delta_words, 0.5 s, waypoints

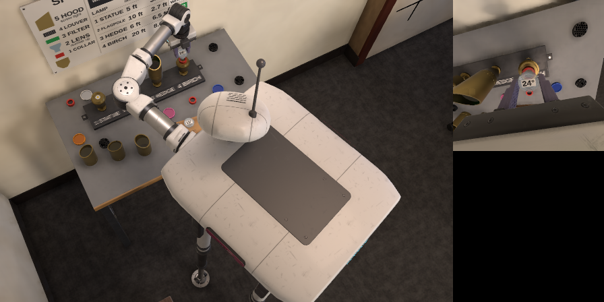R -107 1557 1136, 0 100 0, 87 0 49, 41. Base. Camera 1719, 4 91 41, 100 -5 0

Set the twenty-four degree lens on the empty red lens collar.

R right 1 down 24 away 1 close 6 B500500500
